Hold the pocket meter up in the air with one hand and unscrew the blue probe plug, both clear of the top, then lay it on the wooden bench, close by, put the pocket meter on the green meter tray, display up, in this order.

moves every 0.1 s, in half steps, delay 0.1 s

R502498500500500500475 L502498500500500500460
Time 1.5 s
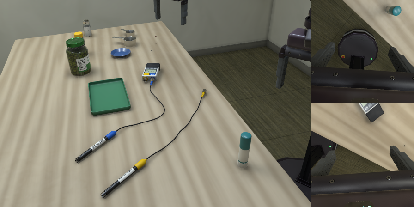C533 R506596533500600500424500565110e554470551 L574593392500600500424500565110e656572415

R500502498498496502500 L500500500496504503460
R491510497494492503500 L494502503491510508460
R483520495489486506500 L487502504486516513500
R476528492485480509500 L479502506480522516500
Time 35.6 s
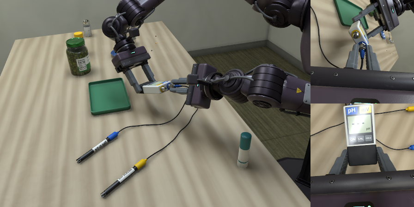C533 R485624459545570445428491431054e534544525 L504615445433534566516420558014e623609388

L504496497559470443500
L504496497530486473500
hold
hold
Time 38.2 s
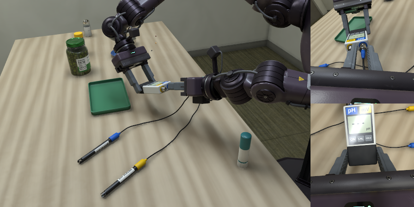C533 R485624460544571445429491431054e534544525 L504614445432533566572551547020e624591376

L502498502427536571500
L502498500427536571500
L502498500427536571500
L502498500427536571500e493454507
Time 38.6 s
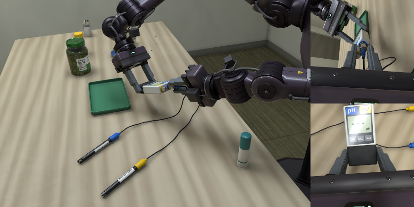C533 R485624460544571445428491431054e534544525 L504614445433534566535593488020e624581375

L502498502427536573500
L504500501427536571500
L504500501427536571500e487456518
L502498502427538571500
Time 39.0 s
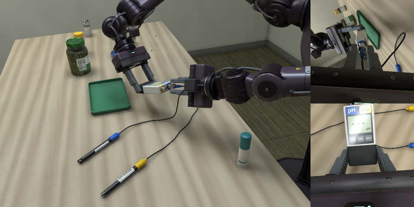C533 R485624460544571445428491431054e534544525 L504615445432534565475573436020e623570377

L502498502427536571500
L502496502443530559500
L502498500471516529500
hold
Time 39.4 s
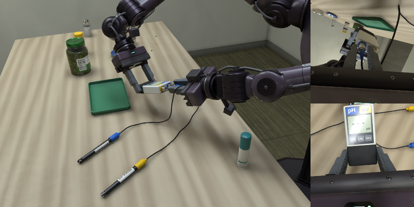C533 R485624460544571445428491431054e534544525 L504614445432534566437521425020e621564380

hold
L504498501502498500480
hold
hold
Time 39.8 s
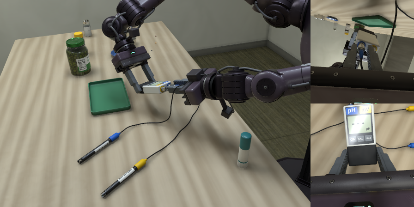C533 R485624460544571445428491431054e534544525 L504615445432534565436516425020e621564380

hold
hold
hold
L502498498514494485500
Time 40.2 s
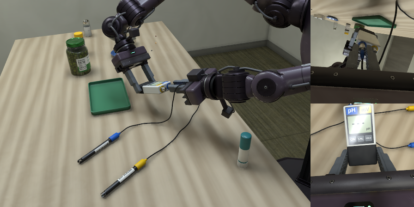C533 R485624460544571445428491431054e534544525 L504615446432533565436517425014e621564380

L502498498543478458500
L504498499564466436500e502534487
L504498499571464429500
L504498499573464429500
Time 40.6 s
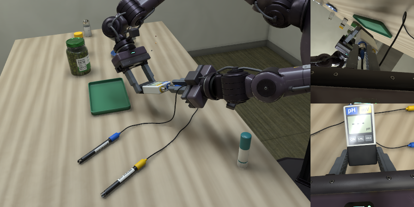C533 R485624460544571445428491431054e534543525 L504614445433534566463561430014e622570377

L504498499573462429500
L504496499573462429500
L504496499573464430500
L504498499573464430500e497546505
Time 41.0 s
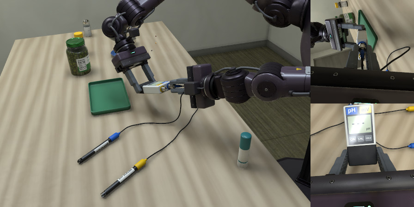C533 R485624460545571445428491431054e534544525 L504614445433534566516593468014e624579375

L504496499573464429500
L504496499573464429500
L504496499573462429500
L504496499573464430500
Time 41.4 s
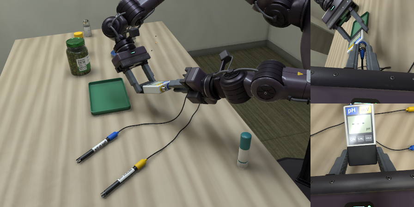C533 R485624460545570445428491431054e534544525 L504615445433534566564571529014e624589376

L504496499573464430500e495540519
L504496499573464429500
L502496500573464429500
L504496499573464430500
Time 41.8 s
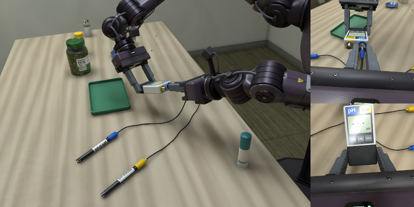C533 R485624459545570445428491431054e534544525 L504615445433534566568492573014e624601381

L504496499573464430500
L504496497573464429500e493528530
L504496497573464429500
L504496499573462429500
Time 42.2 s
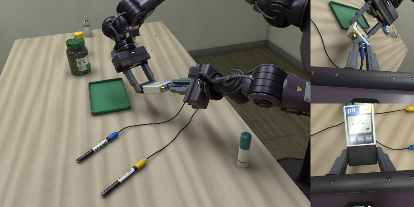C533 R485624459545570445428491431054e534544525 L504615445433534566524425562014e623609387

L504496497573462429500
L504496497559470443500
L504496497530486473500
L504496497507496495500
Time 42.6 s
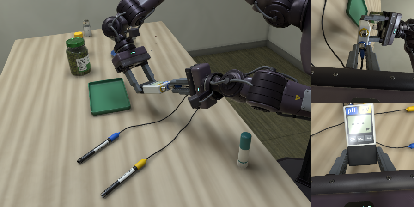C533 R485624459544570445428491431054e534544525 L504615445433534566473406520014e622614394

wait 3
L504496499498500502510
L504494499498500502506
hold
hold
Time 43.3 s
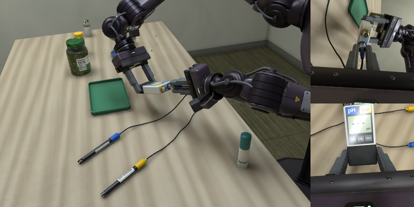C533 R485624459544570445428491431054e534544525 L504615445433533566472406519014e622614394

L504496497
hold
L502498502484508515500
L503496504457522544500e500476476
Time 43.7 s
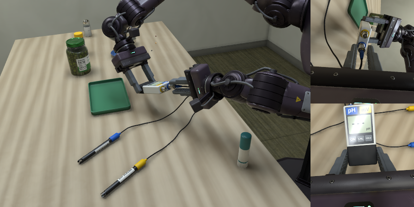C533 R485624460544571445429491431054e534544525 L504614445432533566477406524020e622613393

L504498501434532564500
L504498499427536571500
L504498499427536571500
L504498499427536571500
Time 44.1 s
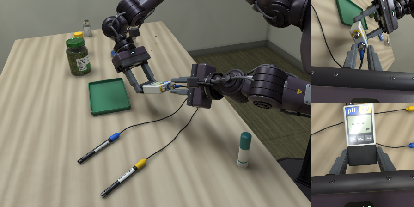C533 R485624460544571445429491431054e534543525 L504614445433533566526427563020e623608387

L504498501427536571500
L504498501427536571500e500456474
L504498499427536573500
L504498499427536571500
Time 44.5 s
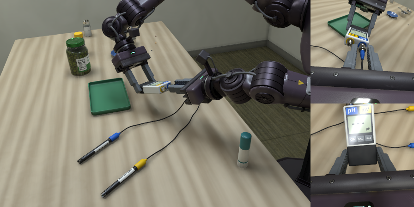C533 R485624460544571445429491431054e534543525 L504614445432533566571505570020e624598379

L502498500427536571500
L502498500427536571500
L504498501427536571500
L504496501427536571500e497448492
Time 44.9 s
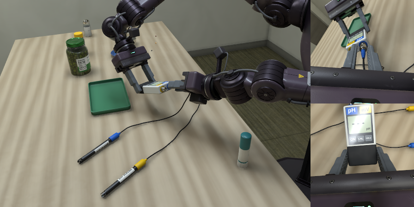C533 R485624460544571445428491431054e534544525 L504614445432534566566567534020e624592376

L504498499427536571500
L502498500427536571500
L502498500427538571500
L502498502427538571500
